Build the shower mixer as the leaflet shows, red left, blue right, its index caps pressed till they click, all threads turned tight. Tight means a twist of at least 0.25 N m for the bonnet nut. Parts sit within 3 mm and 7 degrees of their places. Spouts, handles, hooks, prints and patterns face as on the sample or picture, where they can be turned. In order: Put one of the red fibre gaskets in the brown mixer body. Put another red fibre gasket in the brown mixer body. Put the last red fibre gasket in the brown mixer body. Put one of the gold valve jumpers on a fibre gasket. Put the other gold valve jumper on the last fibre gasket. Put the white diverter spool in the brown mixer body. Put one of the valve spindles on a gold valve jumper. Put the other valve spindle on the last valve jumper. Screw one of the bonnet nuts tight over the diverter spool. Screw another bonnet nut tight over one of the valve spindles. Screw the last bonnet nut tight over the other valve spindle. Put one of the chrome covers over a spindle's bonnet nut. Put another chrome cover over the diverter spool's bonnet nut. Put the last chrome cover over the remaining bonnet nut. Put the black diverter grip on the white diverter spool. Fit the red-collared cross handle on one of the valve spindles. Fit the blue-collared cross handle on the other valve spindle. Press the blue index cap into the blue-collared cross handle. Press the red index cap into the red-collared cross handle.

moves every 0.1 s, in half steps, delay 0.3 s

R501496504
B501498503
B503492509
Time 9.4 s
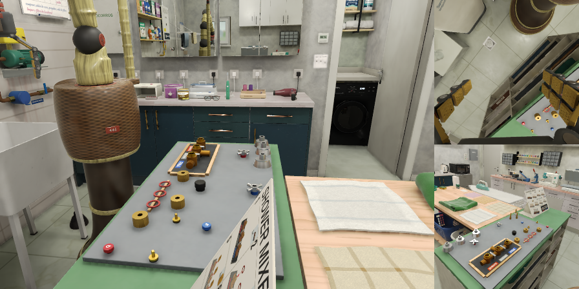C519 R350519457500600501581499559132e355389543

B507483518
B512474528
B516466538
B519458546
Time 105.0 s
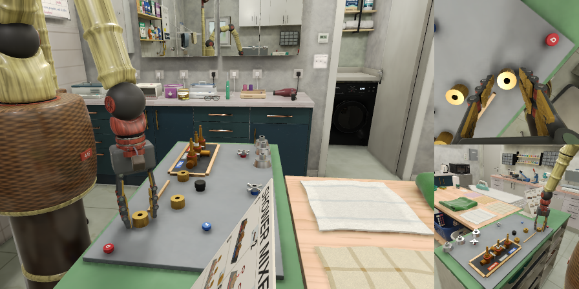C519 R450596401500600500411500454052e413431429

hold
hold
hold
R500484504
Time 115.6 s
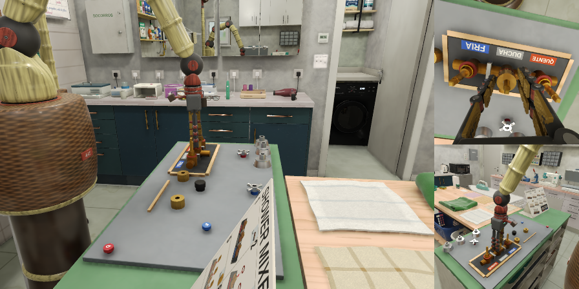C519 R477583507500600500481500598045e423424496

R499496498500384500500
R497496499499382498500
R497496499499382498500
R497496499500384500500
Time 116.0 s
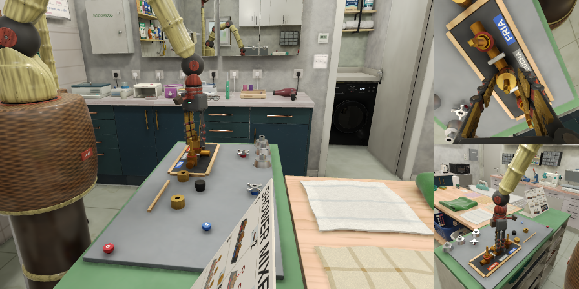C519 R477583507500600500415500552045e423424496

R499496498500384500500
R499496498500382500500
R496496498500382500500
R497496499499382498482
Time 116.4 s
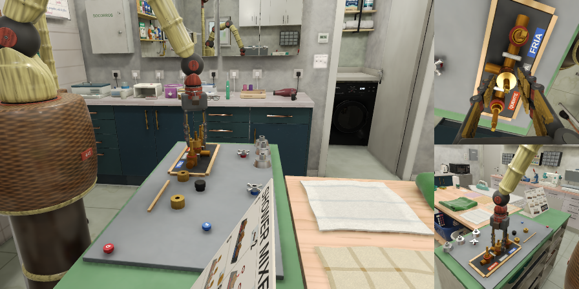C519 R477583507500600500404500472045e423424496

R497496499499384498500
R497496499498392501500
R496496498498430501500
R496498498500470500500
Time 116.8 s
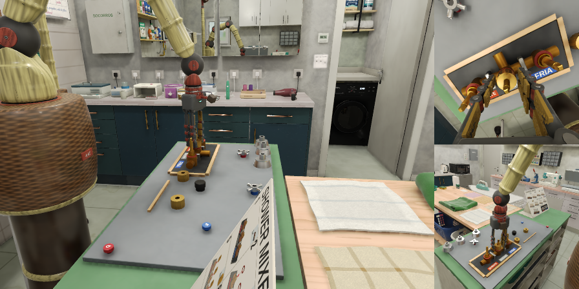C519 R478583507500600500457500410045e423424496

hold
hold
hold
hold
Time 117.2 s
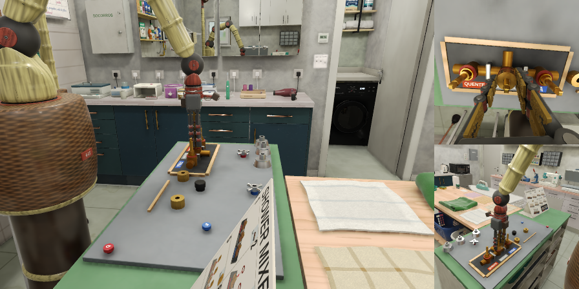C519 R477583507500600500498500400036e423424496

R497498499502548499500
R497498499502594499500
R499498498502616499500
R499498498502616499500
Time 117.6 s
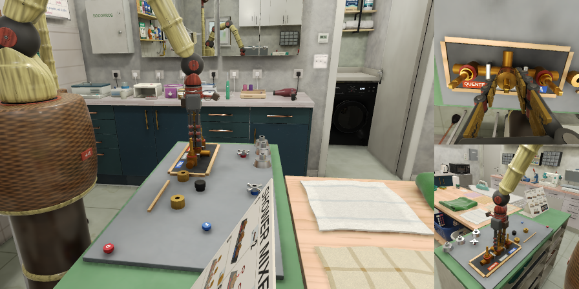C519 R477583507500600500496500400035e423424496

R499498498502618499500
R499498498502618499500
R499498498502618499500
R498498497501616497500
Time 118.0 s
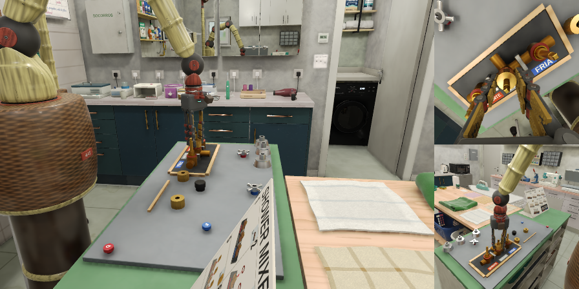C519 R477583507500600499425499434035e423424496

R496498498501616497500
R496498498501618497500
R496498498501618497500
R496498498501618497500
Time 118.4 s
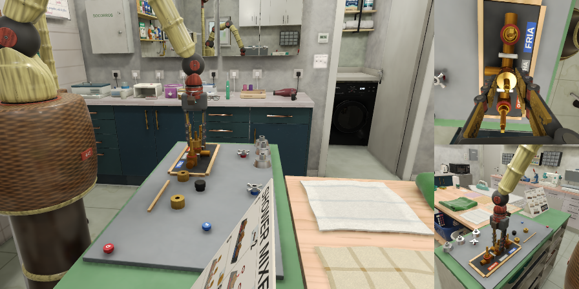C519 R478583507499600499401499512035e423424496

R496498498501616497500
R496498498499616498500
R496498498499618498500
R496498498499618498500
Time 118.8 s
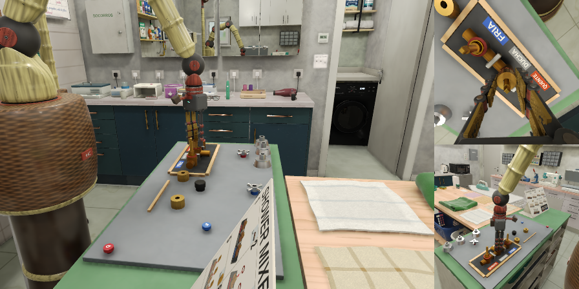C519 R478583507499600500443499582035e423424496

R496498498500618500500
R495498499500616500500
R495498499500616500500
R496498500502618499500
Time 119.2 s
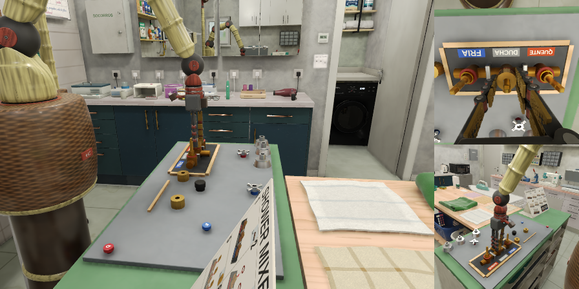C519 R478583507500600500522500598035e423424496

R496498500502618499500
R496498500502618499500
R496498500502618499500
R496498500502618499500
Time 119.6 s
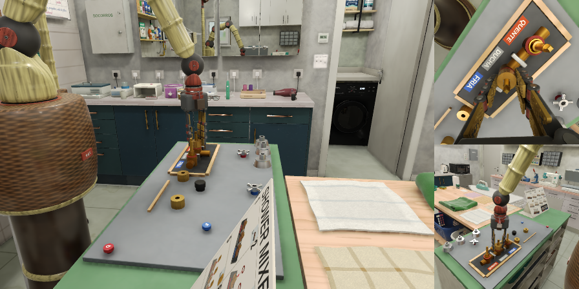C519 R478584507500600500587500549035e423424496

R497498499502616499500
R497498499502616499510
R497498499501618497500
R497498499501610497500
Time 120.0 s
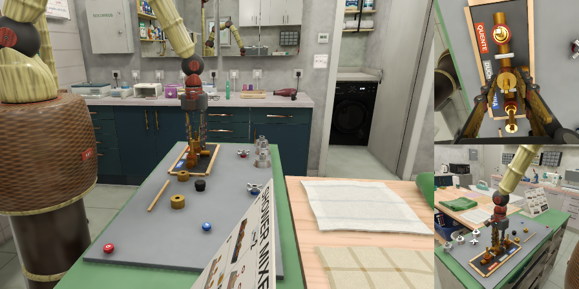C519 R477584507499600500595500468035e423424496

R497498499502572499500
hold
Re513502506
hold
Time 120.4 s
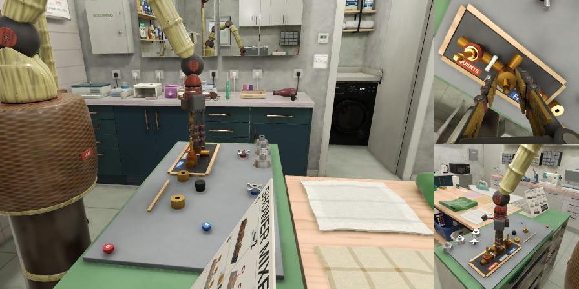C519 R477584507500600500545500411037e423424496

hold
hold
R497496499500454500500
R497496499498408501500
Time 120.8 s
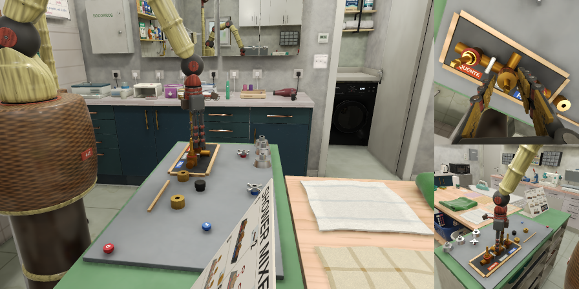C519 R477584507500600500540500408045e423424496

R499496498497384499500
R499496498500382500500
R496496498500382500500
R496496498500384500500
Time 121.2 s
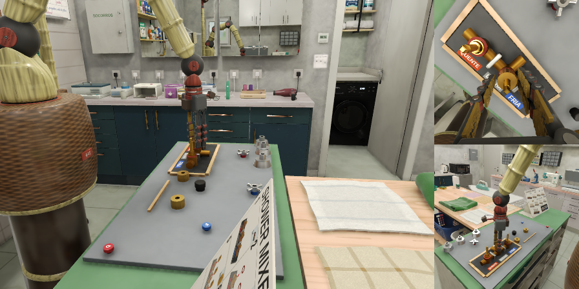C519 R477584507500600500573500432045e423424496

R496496498500384500500
R499496498500382500500
R499496498500382500500
R497496499500384500500
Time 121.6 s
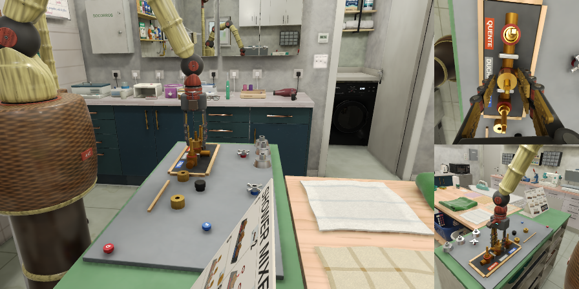C519 R477584507500600500600500509045e423424496

R496498498498384501500
R498498497498382501500
R499496498500382500500
R499496498500382500500
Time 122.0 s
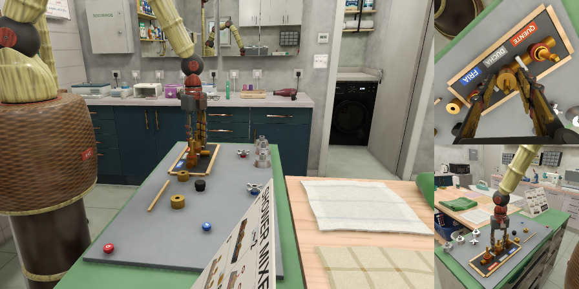C519 R477584507500600500560500580045e423424496

R496496498500384500500
R496498498500384500500
R497496499500382500500
R497496499499382498500
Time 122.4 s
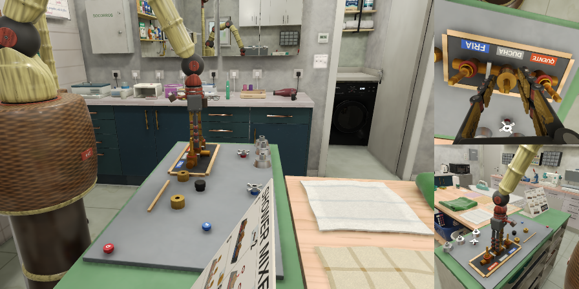C519 R477584507500600500481500598045e423424496

R499496498499382498500
R497496499500384500500
R499496498500384500500
R497496499500382500500
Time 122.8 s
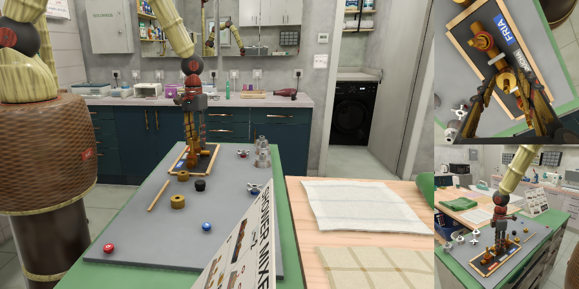C519 R477584507500600500414500552045e423424496

R497498499498382501500
R497496499497384499500
R497496499499384498500
R496496498500382500482
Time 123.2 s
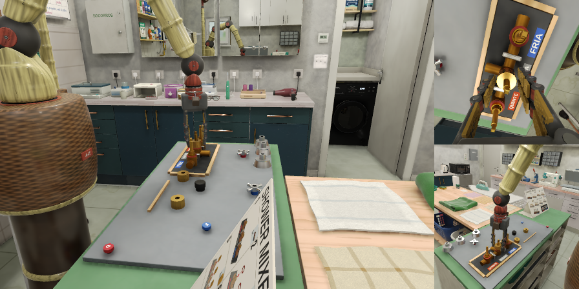C519 R477584507500600500404500471045e423424496

R496498498500382500500
R499498498500390500500
R497496499500430500500
R497496499500472500500
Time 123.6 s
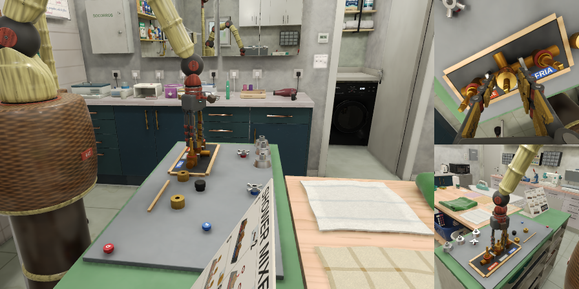C519 R477584507500600500457500410045e423424496

hold
hold
hold
hold
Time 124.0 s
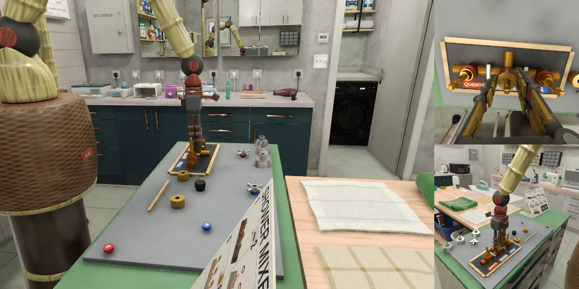C519 R477584507500600500498500400036e423424496

R499496498500546500500
R499498498502594499500
R499498498502616499500
R499498498502616499500
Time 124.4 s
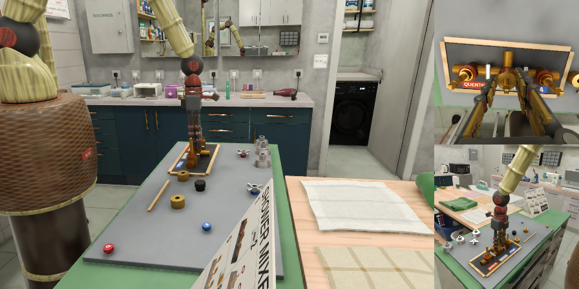C519 R477584507500600500496500400036e423424496

R499498498502616499500
R499498498502618499500
R497498499502618499500
R496498498501618497500
